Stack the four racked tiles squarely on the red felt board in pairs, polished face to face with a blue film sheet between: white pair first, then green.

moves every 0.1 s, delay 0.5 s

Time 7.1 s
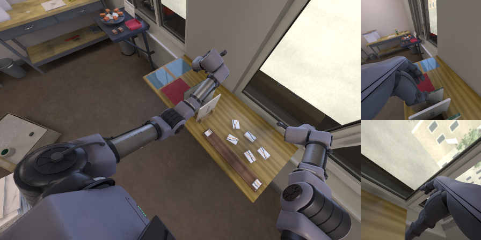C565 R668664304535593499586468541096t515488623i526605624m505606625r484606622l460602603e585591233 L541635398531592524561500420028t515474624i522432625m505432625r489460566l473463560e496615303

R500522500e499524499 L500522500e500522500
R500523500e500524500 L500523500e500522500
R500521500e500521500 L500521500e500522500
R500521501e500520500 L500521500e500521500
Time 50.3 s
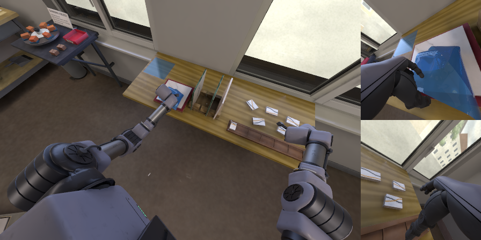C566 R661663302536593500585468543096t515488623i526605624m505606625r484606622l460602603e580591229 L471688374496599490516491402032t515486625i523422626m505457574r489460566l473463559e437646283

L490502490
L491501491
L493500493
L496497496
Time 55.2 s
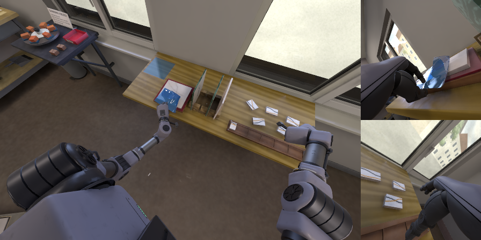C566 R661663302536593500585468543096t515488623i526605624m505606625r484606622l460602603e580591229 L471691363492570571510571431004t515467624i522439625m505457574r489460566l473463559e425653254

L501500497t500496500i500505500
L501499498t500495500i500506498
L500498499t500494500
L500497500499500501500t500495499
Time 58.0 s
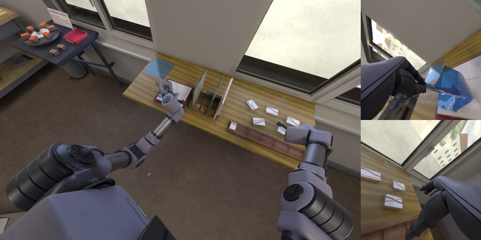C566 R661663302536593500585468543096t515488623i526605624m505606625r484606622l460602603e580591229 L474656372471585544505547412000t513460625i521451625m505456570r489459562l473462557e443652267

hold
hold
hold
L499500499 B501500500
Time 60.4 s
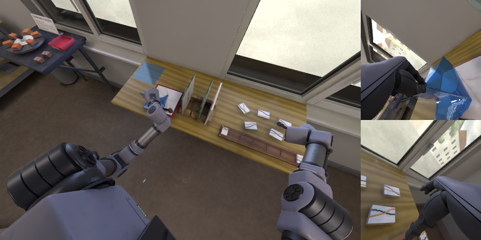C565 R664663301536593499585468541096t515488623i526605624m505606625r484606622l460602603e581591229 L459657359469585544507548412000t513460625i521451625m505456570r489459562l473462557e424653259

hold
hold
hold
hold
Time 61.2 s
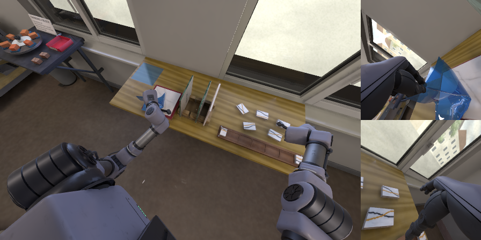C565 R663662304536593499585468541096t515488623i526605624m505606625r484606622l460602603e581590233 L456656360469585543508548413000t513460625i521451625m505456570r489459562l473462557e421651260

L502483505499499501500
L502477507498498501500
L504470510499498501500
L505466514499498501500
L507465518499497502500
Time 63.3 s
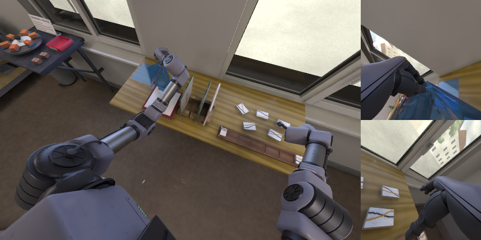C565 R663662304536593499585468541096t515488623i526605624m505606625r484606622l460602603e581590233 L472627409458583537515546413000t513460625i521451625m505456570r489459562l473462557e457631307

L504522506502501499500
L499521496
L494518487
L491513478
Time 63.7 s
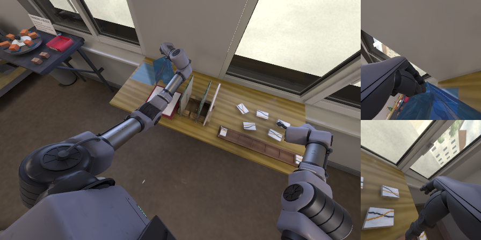C565 R663662304536593499585468541096t515488623i526605624m505606625r484606622l460602603e581590233 L478631425458582539516548414000t513460625i521451625m505456570r489459562l473462557e465620314

L488509472501500500500
L487506468
L485505466501500499500
L485504465502500499500
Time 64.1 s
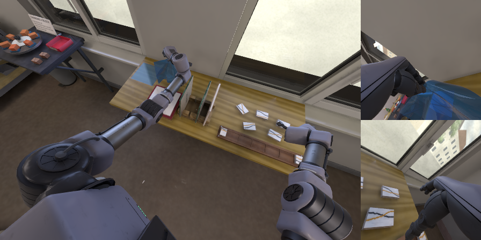C565 R663662304536593499585468541096t515488623i526605624m505606625r484606622l460602603e581590233 L480639428459582541515550415000t513460625i521451625m505456570r489459562l473462557e466619315

L484505463502499499500
L485506462502499499500
L485507462503499499500
L484509463503500499500
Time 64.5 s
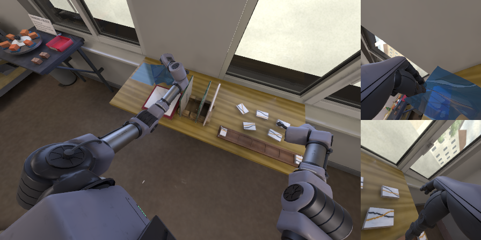C565 R663662304536593499585468541096t515488623i526605624m505606625r484606622l460602603e581590233 L476644417460581542515551416000t513460625i521451625m505456570r489459562l473462557e458631307

L484512463503500499500
L485514464503500499500
L486517464503499499500
L486520467504499499500
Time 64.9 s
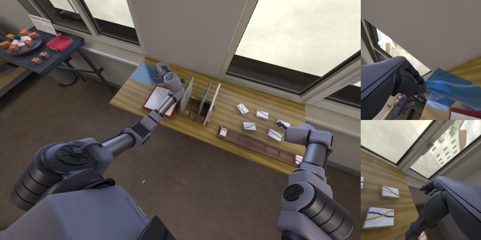C565 R663662304536593499585468541096t515488623i526605624m505606625r484606622l460602603e581590233 L470645402461581545516554417000t513460625i521451625m505456570r489459562l473462557e448641295

L487522469504500498500
L487524470503500498500
L489525473503500499500
L491524478503500499500
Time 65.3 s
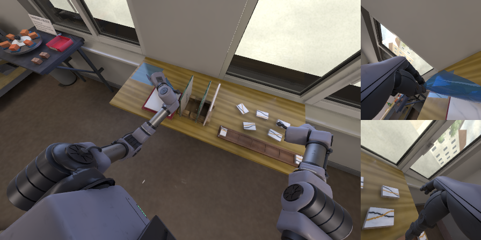C565 R663662304536593499585468541096t515488623i526605624m505606625r484606622l460602603e581590233 L463650387463579549517557420000t513460625i521451625m505456570r489459562l473462557e437648282

L493522482502500499500
L494515488502500499500
L496509492
L498505497
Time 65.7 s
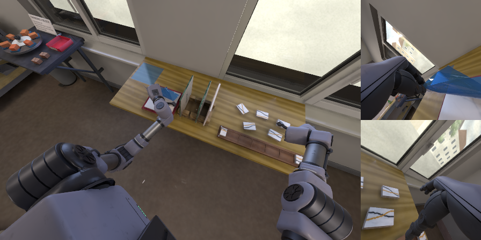C565 R663662304536593499585468541096t515488623i526605624m505606625r484606622l460602603e581590233 L458658374464577553519561423000t513460625i521451625m505456570r489459562l473462557e427651269

L500502499
hold
hold
hold
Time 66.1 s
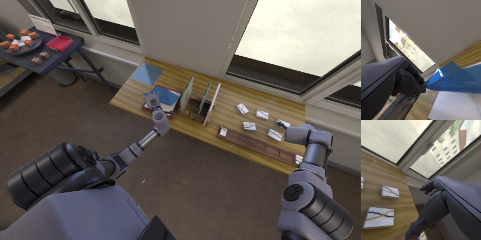C565 R663662304536593499585468541096t515488623i526605624m505606625r484606622l460602603e581590233 L455667366465576555520564425000t513460625i521451625m505456570r489459562l473462557e422652260

hold
hold
hold
hold
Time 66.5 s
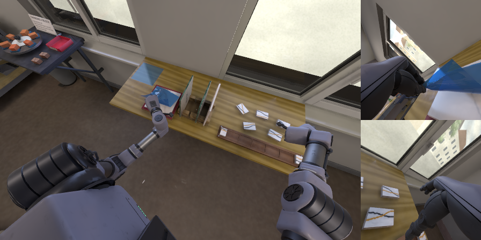C565 R663662304536593499585468541096t515488623i526605624m505606625r484606622l460602603e581590233 L454668365465575556520564426000t513460625i521451625m505456570r489459562l473462557e422652259

hold
hold
hold
hold
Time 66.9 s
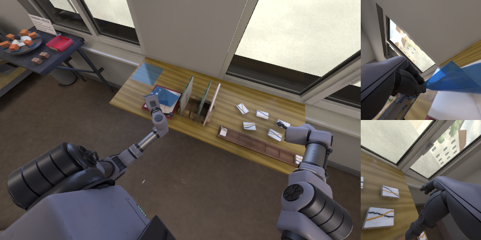C565 R663662304536593499585468541096t515488623i526605624m505606625r484606622l460602603e581590233 L454668365465575556520564426000t513460625i521451625m505456570r489459562l473462557e422652259

hold
L499503497502500500500
L498508494504499499500
L495515488506498499500
L494520484509498499500
L495525482510498500500
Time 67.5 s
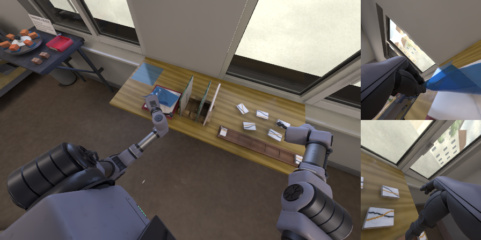C565 R663662304536593499585468541096t515488623i526605624m505606625r484606622l460602603e581590233 L454668365465575556520564426000t513460625i521451625m505456570r489459562l473462557e422652259

L497528482510498501500
L501527487508497502500
L504525492505496503500
L509519499503496504500
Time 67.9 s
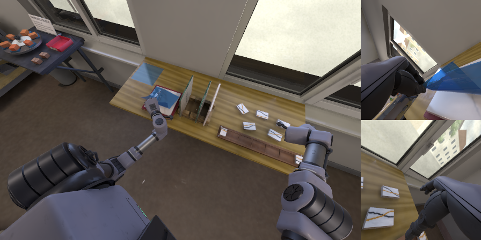C565 R663662304536593499585468541096t515488623i526605624m505606625r484606622l460602603e581590233 L453672362465572560521568430000t513460625i521451625m505456570r489459562l473462557e421652256

L511513502502497504500
L510508505501497503500
L508504505500498502500
L505501504500499501500
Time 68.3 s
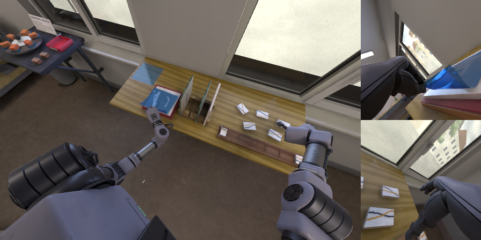C565 R663662304536593499585468541096t515488623i526605624m505606625r484606622l460602603e581590233 L452683356461563567522577441000t513460625i521451625m505456570r489459562l473462557e422652251

L502500503500499501500
hold
hold
hold
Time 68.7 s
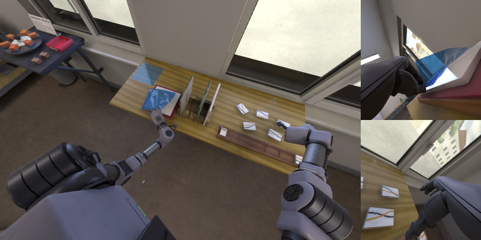C565 R663662304536593499585468541096t515488623i526605624m505606625r484606622l460602603e581590233 L456688357455559567521580444000t513460625i521451625m505456570r489459562l473462557e430653254

hold
hold
hold
hold
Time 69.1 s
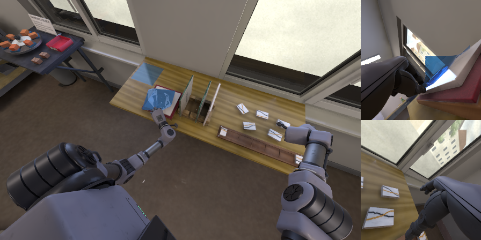C565 R663662304536593499585468541096t515488623i526605624m505606625r484606622l460602603e581590233 L457688358453558566521580444000t513460625i521451625m505456570r489459562l473462557e432653255

hold
hold
hold
hold
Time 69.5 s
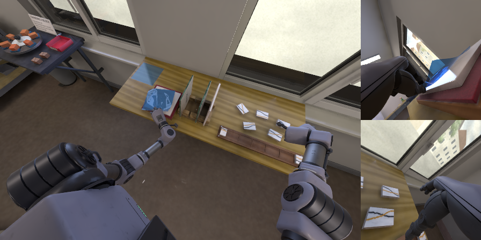C565 R663662304536593499585468541096t515488623i526605624m505606625r484606622l460602603e581590233 L457688358453558566521580444000t513460625i521451625m505456570r489459562l473462557e432653255

hold
L500500501500502500500
L500500501500504500500
L499500500501506500500
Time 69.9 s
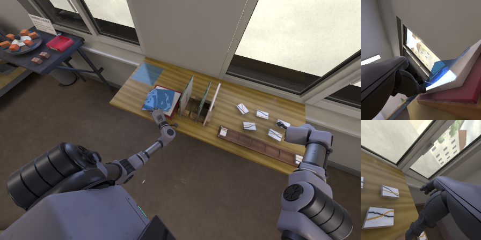C565 R663662304536593499585468541096t515488623i526605624m505606625r484606622l460602603e581590233 L457688358453558566521580444000t513460625i521451625m505456570r489459562l473462557e432653255

L499500500501509500500
L499500500500511500500
L498500500500511500500
L498500501500511500500
L499500501500510500500
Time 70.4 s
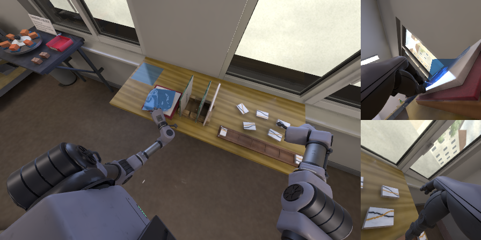C565 R663662304536593499585468541096t515488623i526605624m505606625r484606622l460602603e581590233 L457688358456559568519580443000t512460625i521451625m505456570r489459562l473462557e431653255

L499500501500507500500
L499500501500505499500
hold
hold
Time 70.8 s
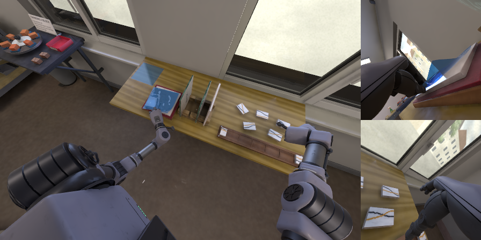C565 R663662304536593499585468541096t515488623i526605624m505606625r484606622l460602603e581590233 L457688358466558574510580441000t512460625i520452625m505456570r489459562l473462557e424652253

hold
hold
hold
hold
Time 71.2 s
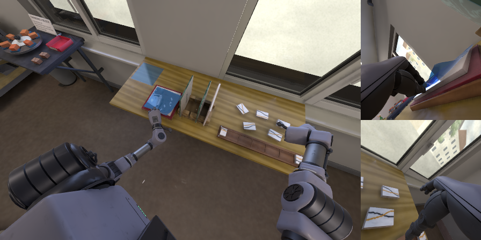C565 R663662304536593499585468541096t515488623i526605624m505606625r484606622l460602603e581590233 L456688358474559577505580440000t512460625i520452625m505456570r489459562l473462557e418651252

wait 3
L501500501
L501500502500499500500
L501500503500498500500
L502500504500497500500
L502500505501497500500
hold
L500499503500499500500t503497499i500499500m500500501r500501501l500500501
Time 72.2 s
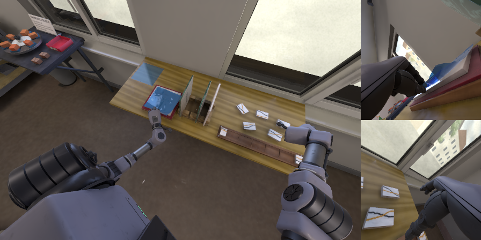C565 R663662304536593499585468541096t515488623i526605624m505606625r484606622l460602603e581590233 L457688358474559577505580440000t512460625i520452625m505456570r489459562l473462557e417651252

Lt503506500i501490501m500500503r500501503l500501502
L499497501t503512499i502483501m500500504r500501504l500501503
L499496501t502513499i502481501
L498497499t500508500i501490500
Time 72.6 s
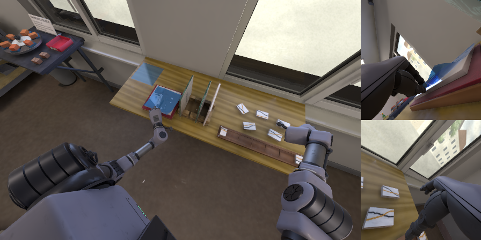C565 R663662304536593499585468541096t515488623i526605624m505606625r484606622l460602603e581590233 L457688359471558576507581441000t512460625i520452625m505456570r489459562l473462557e420652253

L497499496t500503500
L495501492
L494501489
L492499484
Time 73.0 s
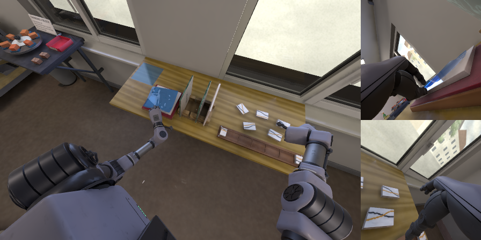C565 R663662304536593499585468541096t515488623i526605624m505606625r484606622l460602603e581590233 L457687360470558576507580441004t515467625i522440626m505457574r489460565l473463559e420652254

L492494481
L492487481
L493480486499500500500t500501500
L497476495495500498500t500505500i500496500
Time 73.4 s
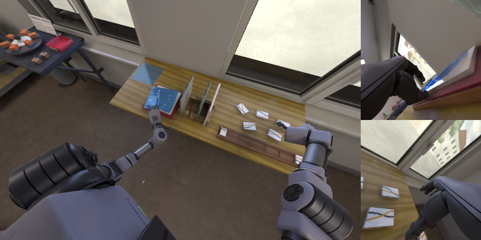C565 R663662304536593499585468541096t515488623i526605624m505606625r484606622l460602603e581590233 L455687358470558576507580441012t515473624i522434626m505456574r489460566l473463560e419651252

L502475504491500497500t500508500i501493500
L507476513488500495500t500510500i501490500
L510479519485500494500t500509500i501491500
L511480522483500494500
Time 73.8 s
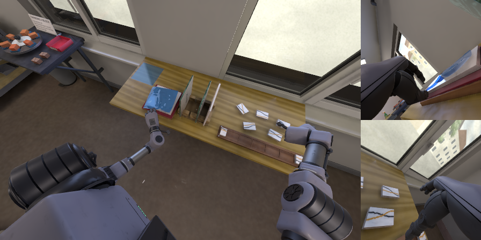C565 R663662304536593499585468541096t515488623i526605624m505606625r484606622l460602603e581590233 L452683351471559575507580441012t515472624i522434626m505456574r489460566l473463560e414650246

L512481522483501494500
L512481523483501493500
L511482522483500494500
L511481522483500494500
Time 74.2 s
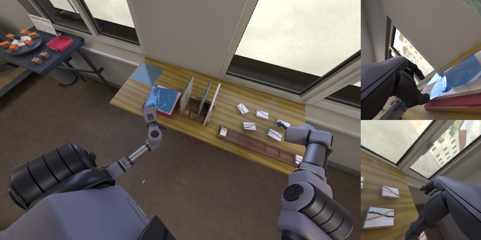C565 R663662304536593499585468541096t515488623i526605624m505606625r484606622l460602603e581590233 L453674353474570566512570430026t515481624i523425626m505456574r489460566l473463560e412649244

L511481522483501494500
L511483522483501494500
L510484520484501494500
L508487515488500495500
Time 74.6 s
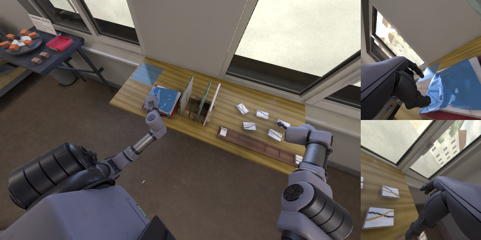C565 R663662304536593499585468541096t515488623i526605624m505606625r484606622l460602603e581590233 L458666362483587547517550415032t515485624i523421626m505456574r489460566l473463560e417651255

L505492510492500497500
L502497504
hold
L500500500500500500500
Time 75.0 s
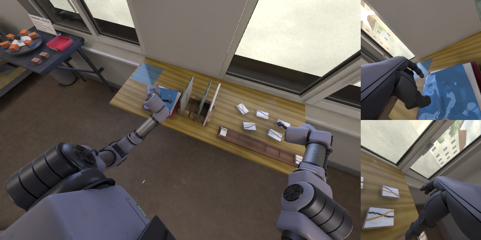C565 R663662304536593499585468541096t515488623i526605624m505606625r484606622l460602603e581590233 L463659370491597525519526405032t515486624i523421626m505456574r489460566l473463560e422649274

hold
Lt500501500
L498503503499502500500t500504500i500496500
L497508506498505500500t500508500i501493500
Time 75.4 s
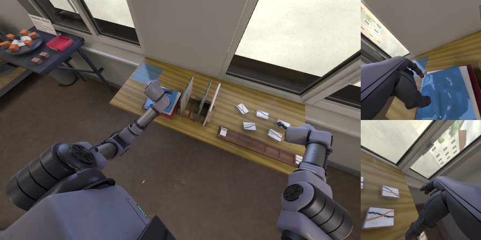C565 R663662304536593499585468541096t515488623i526605624m505606625r484606622l460602603e581590233 L465656373495599515519516403032t515486624i523421626m505456574r489460566l473463560e424646284

L495517512496509499500t500509500i501491500
L495526516495512499500
L494534519494515499500
L494539519494517499500
L494540516494515499500
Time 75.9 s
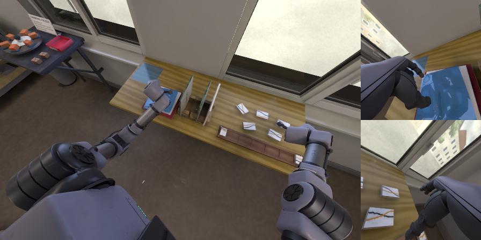C565 R663662304536593499585468541096t515488623i526605624m505606625r484606622l460602603e581590233 L465657374495599514518515403035t515488624i524419626m505456574r489460566l473463560e423645285

L496538513495513499500
L498532508497509499500
L499525504498506499500
L500519501
